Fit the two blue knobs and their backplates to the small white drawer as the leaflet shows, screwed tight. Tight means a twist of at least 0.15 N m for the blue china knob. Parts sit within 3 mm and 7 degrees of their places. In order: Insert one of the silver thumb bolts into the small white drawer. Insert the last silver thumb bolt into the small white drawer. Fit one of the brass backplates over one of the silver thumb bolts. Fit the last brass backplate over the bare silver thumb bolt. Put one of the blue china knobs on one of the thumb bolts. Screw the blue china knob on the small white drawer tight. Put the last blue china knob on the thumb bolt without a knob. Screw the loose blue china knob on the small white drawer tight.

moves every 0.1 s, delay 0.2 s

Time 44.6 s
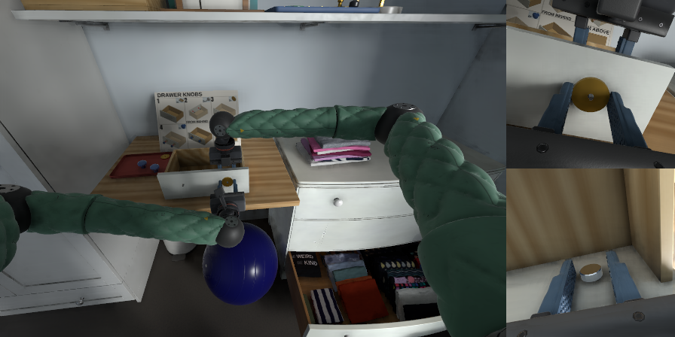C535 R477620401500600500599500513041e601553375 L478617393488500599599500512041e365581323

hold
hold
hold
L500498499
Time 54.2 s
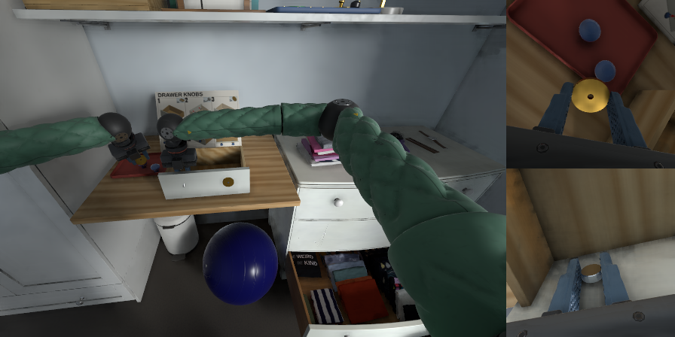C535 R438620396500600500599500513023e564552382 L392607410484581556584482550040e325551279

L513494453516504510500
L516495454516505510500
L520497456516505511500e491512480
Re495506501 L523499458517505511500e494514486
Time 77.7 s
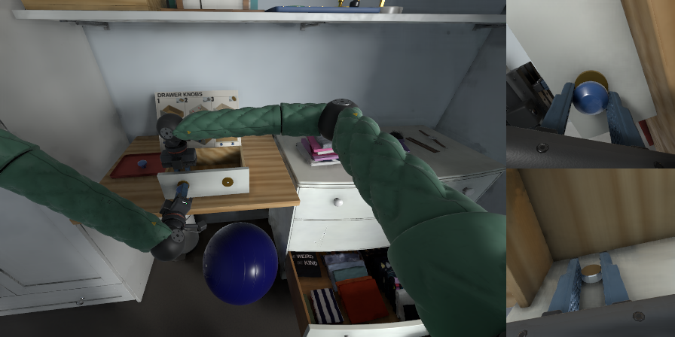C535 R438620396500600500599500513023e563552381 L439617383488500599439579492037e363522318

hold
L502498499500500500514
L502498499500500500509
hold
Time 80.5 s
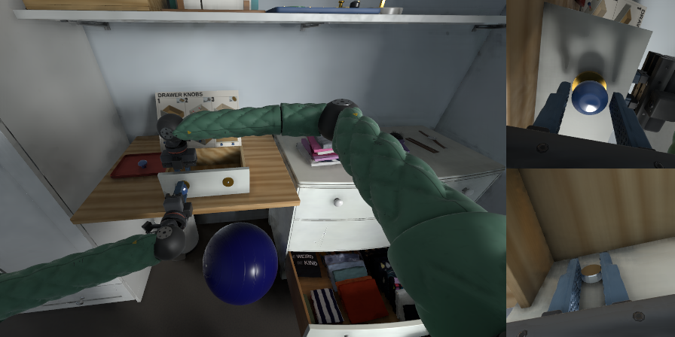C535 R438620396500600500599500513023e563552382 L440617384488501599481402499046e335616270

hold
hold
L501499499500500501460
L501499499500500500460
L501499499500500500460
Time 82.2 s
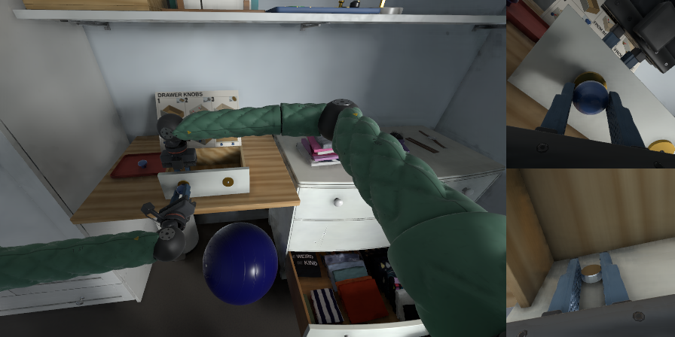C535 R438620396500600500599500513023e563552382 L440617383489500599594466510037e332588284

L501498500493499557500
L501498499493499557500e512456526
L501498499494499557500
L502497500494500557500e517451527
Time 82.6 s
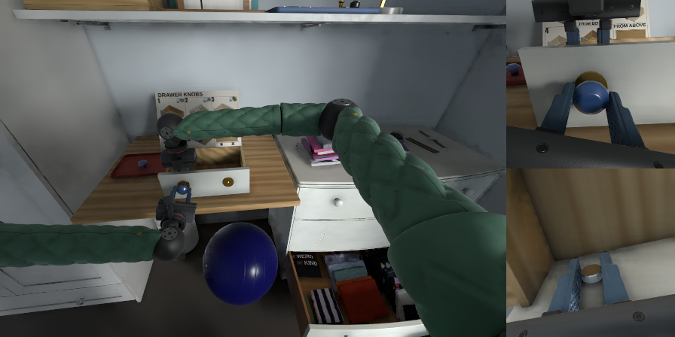C535 R438620396500600500599500513023e563552382 L439618383488500599588546510037e335571294

L502498499493500557500
L502497499493500557500e526448528
L502498499493500557500
L502498499493500557500e538445530
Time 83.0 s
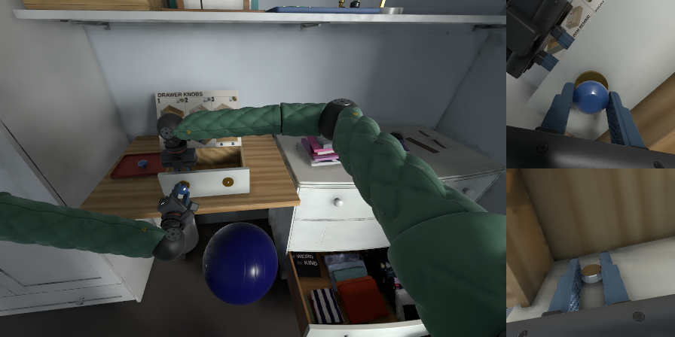C535 R438620396500600500599500513023e563552382 L439618383488500599526596503037e343550305

L502498499493500556500
L502498499493500554500
L502498499496500534500
L502498499498500515500
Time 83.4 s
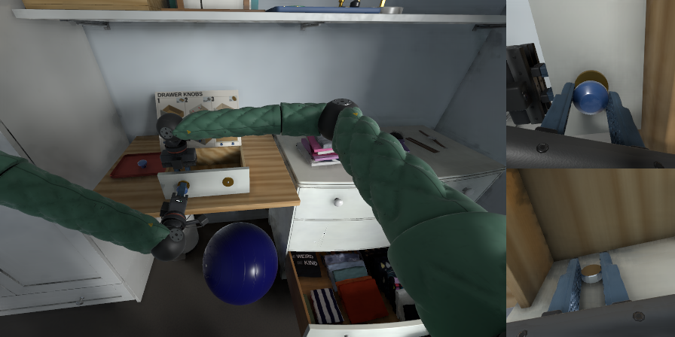C535 R438620396500600500599500513023e563552381 L439617383488500599450586494037e359527316

L501499499
hold
hold
hold
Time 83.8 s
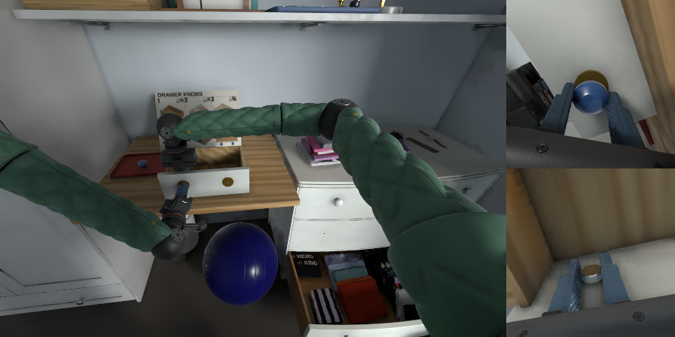C535 R438620396500600500599500513023e563552382 L439617383488500599439578492037e363523318

hold
L503499499
hold
hold
L502498499500501500514
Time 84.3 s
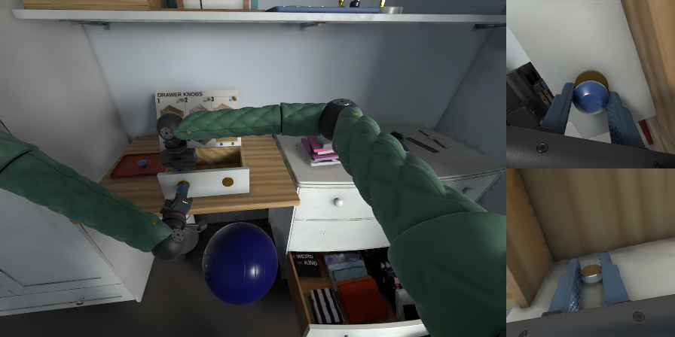C535 R438620396500600500599499513023e563552382 L439617383487500599439579492037e363523318

L502498499500501500509
hold
hold
L501499499
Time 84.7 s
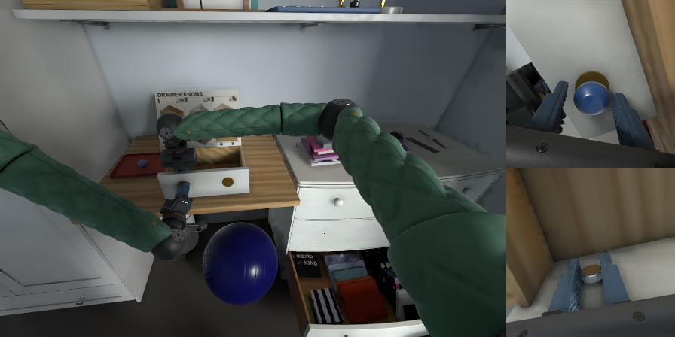C535 R438620396500600500599500513023e563552382 L440617383488500599439579492046e363523318

hold
L501499499501500496500
L501499499503500477500
L501499499505500456500
L499499499507500445500e456558474
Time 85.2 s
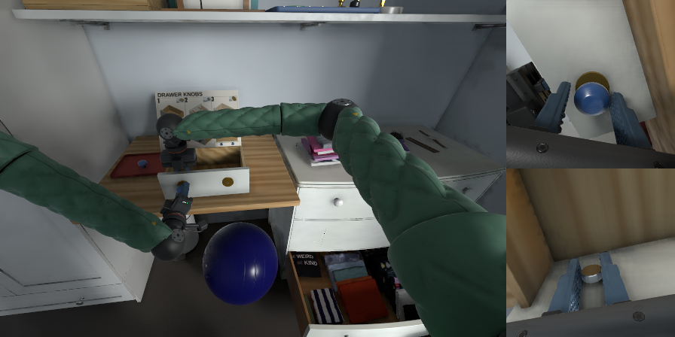C535 R438620396500600500599500513023e563552381 L440617383488500599449586494046e359527316

L499499499507500442500
L500498499507500444500
L501498499508500443500
L502499499508500443500e478554475
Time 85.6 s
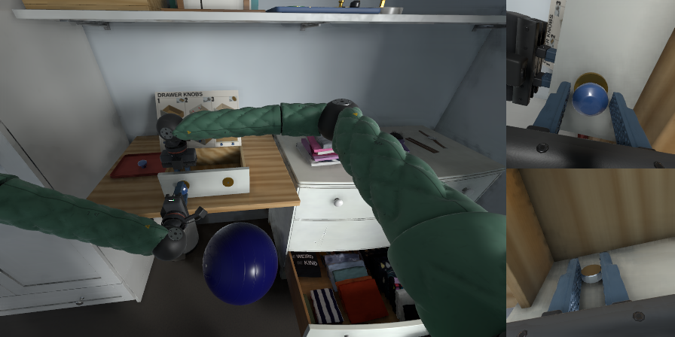C535 R438620396500600500599500513023e563552382 L440617383488501599526597502046e343550305

L501499499508500443500
L502498499508501442500e486548476
L501499499508501443500
L501499499508500444500e492545478
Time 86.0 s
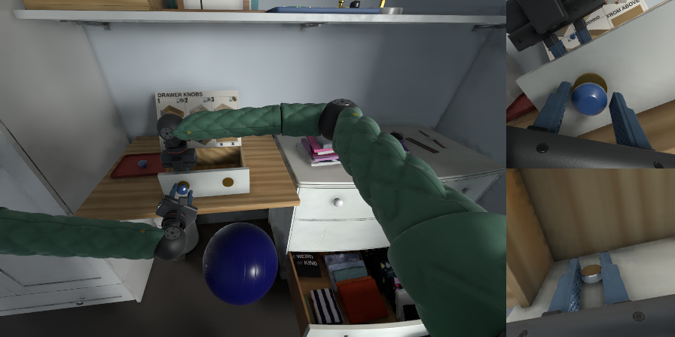C535 R438620396500600501599500513023e563552382 L440617383488501599588546511046e335571294

L501500499507500443500
L502498499507500444500e497542479
L501499499507500443500
L501499499508500442500e501540480
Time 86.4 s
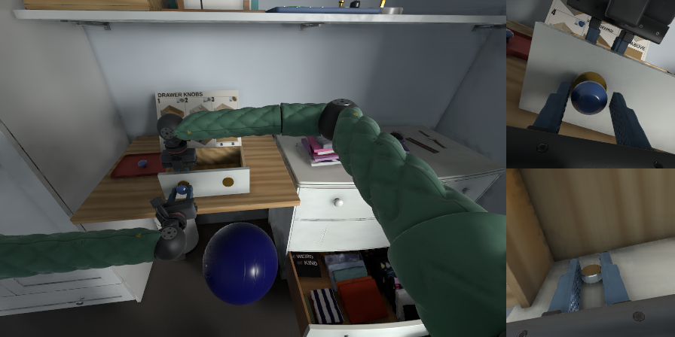C535 R438620396500600501599500513023e563552382 L440617384488501599594467512046e332589285

L501499499508500444500
L502498499508500443500e505539481
L501499499507500443500
L501498499507500442500e509539481
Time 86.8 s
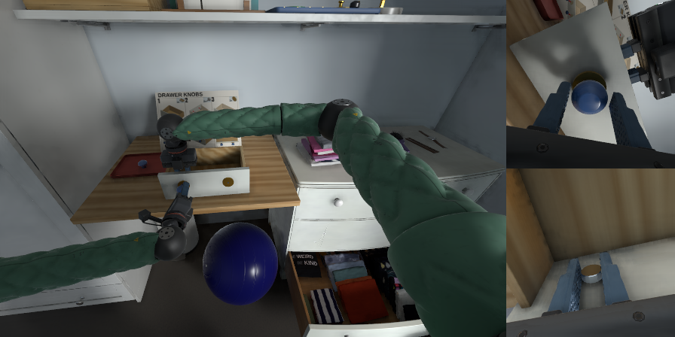C535 R438620396500600500599500513023e563552382 L440617384488500599540408505046e333605276

L502499499507500446500
L502499499505500466500
L501499499502500487500
hold
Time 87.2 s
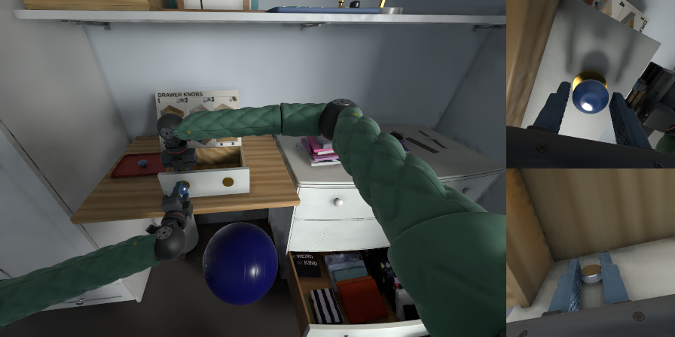C535 R438620396500600500599500513023e563552382 L440617384488500599471404497046e337620269

hold
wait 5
L500498499500500500460
L500498499500500500460
L501499499500500500460
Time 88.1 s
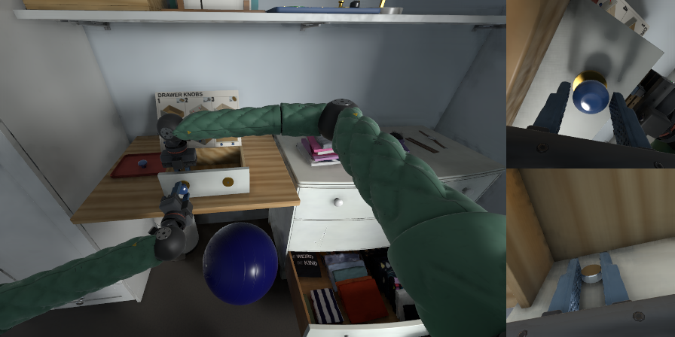C535 R438620396500600500599500513023e563552382 L440617384488500599469405497046e336620269

hold
L501499499499500512500e498490507
L501499499496500534500
L502498499494500551500e492464521
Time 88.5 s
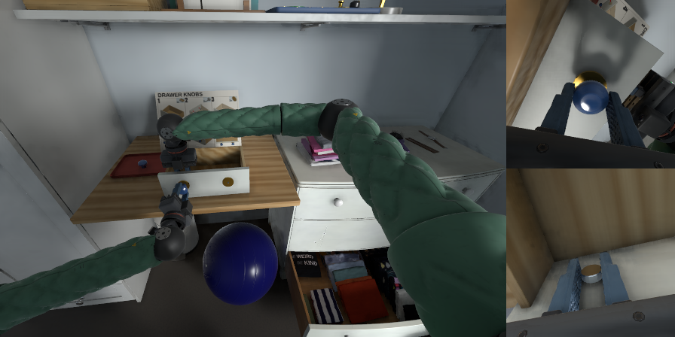C535 R438620396500600501599500513023e563552382 L439617384488500599470405497037e336619269

L502498500493500556500
L502498499493500558500e495460523
L501499499493500558500
L501498499493500557500e499460522
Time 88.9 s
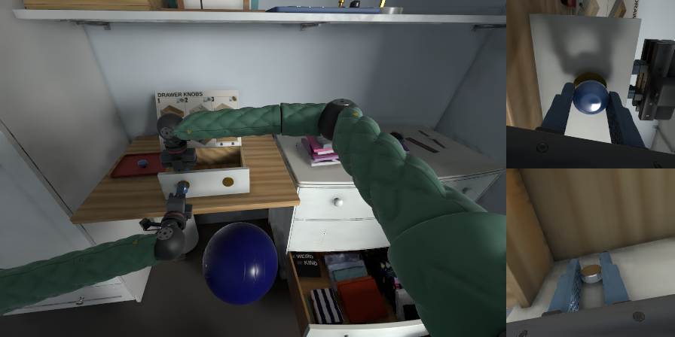C535 R438620396500600500599500513023e563552382 L440617384488500599539408505037e333603277

L501498499493499557500
L501498499493499558500e503459524
L501499499493499558500
L501498499493499558500e507457525
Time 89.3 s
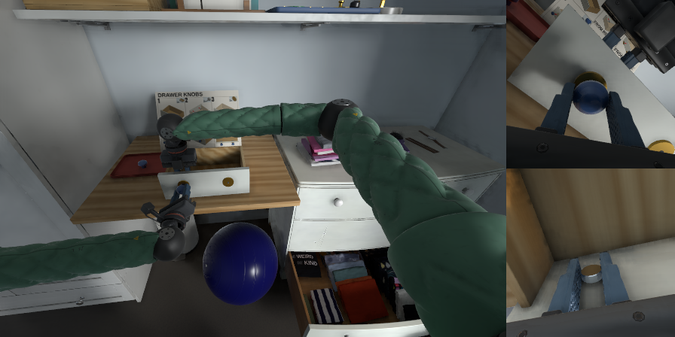C535 R438620396500600500599500513023e563553382 L440617384489500599593465511037e332587285

L501498499493499558500
L501498500493499557500e511453526
L501498499493500557500
L502498499493500558500e519451528
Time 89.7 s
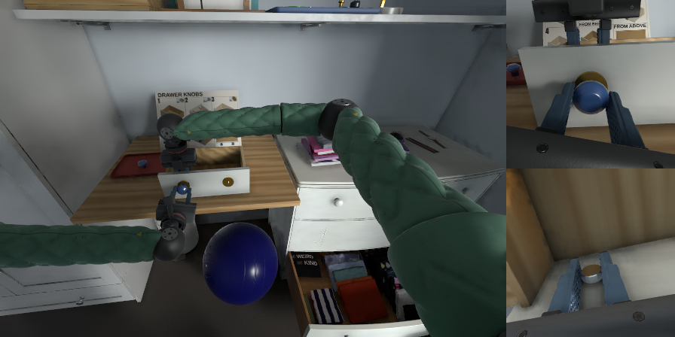C535 R438620396500600500599500513023e563552382 L440617383488500599588546510037e335569295

L502498499494500557500
L502498499494500557500e528449529
L502498499493500557500
L502498499493500557500e539442530
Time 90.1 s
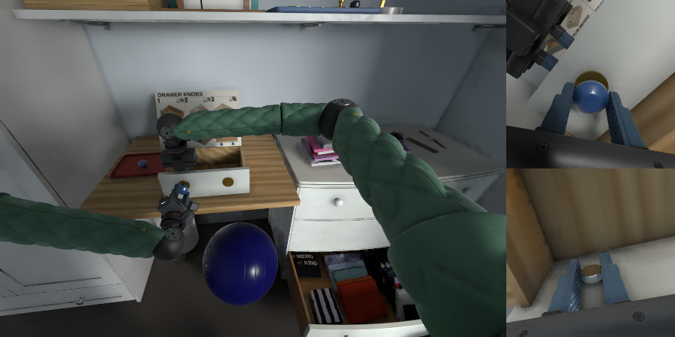C535 R438620396500600500599500513023e563552382 L439618383488500599526596503037e344548306

L503498499493500558500
L502498499494500545500
L502498499497500522500
L501499499499500506500
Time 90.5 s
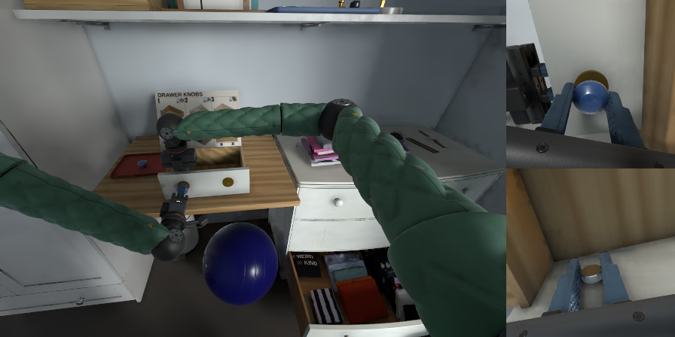C535 R438620396501600500599499513023e563552382 L439617383488500599448585494037e361525316

L501499499
hold
hold
L502498499500500500515
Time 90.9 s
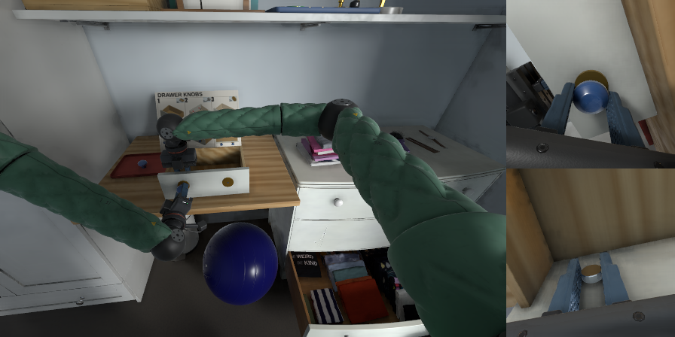C535 R438620396500600500599500513023e563552382 L439617383488500599439579492037e362524317

L502498499500500500509
hold
L501499499
L501499499502500488500
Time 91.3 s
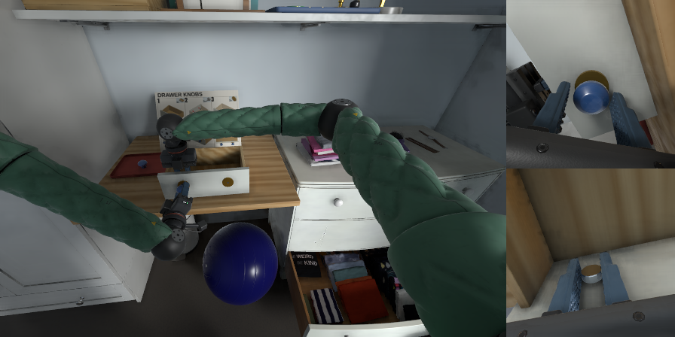C535 R438620396500600500599500513023e563552382 L439617383488500599439579492046e362524317

L501499499504500466500
L500500499506500449500
L499499499507500444500e459558473
L500498499508500442500
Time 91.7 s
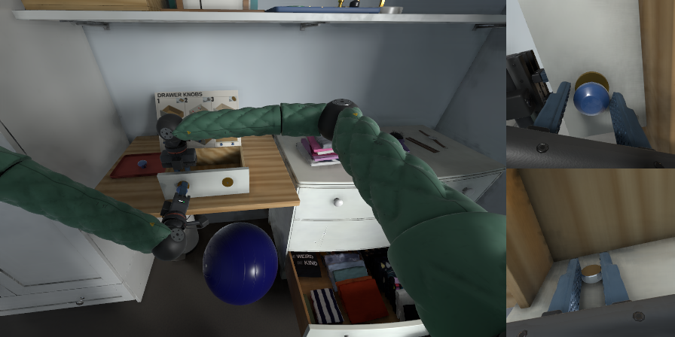C535 R438620396500600500599500513023e563552381 L439617383488501599474597496046e351536312

L502498499508501442500
L501499499508501442500e476556473
L501498499508500443500
L502498499508500443500
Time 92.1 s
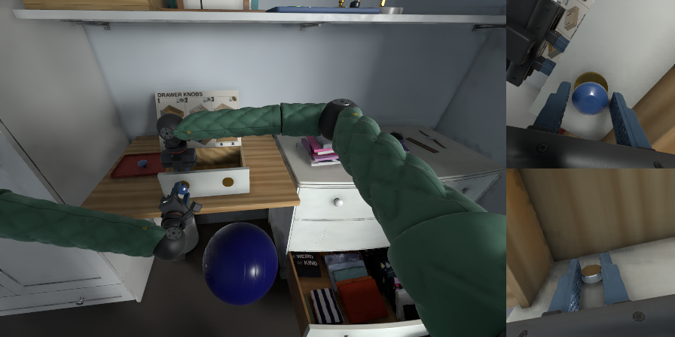C535 R438620396500600500599500513023e563552382 L439618383488501599554584506046e339559300

L501499499508500443500e487549476
L501499499508500443500
L502498499508500443500e494544479
L501499499508500443500
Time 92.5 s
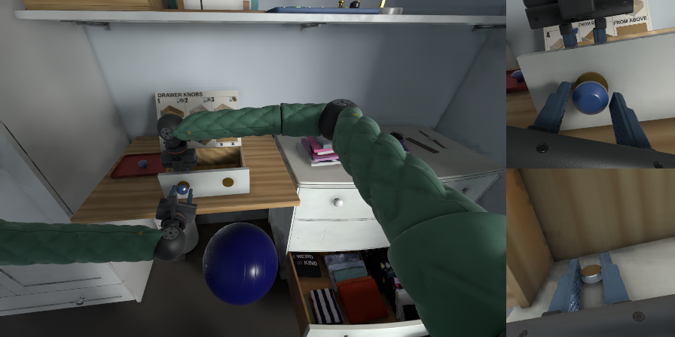C535 R438620396500600500599500513023e563552382 L440617384488501599598518512046e333578290

L502498499508501443500e499542479
L501499499507500443500
L501498499507500443500e502540480
L501499499508500443500e504539480
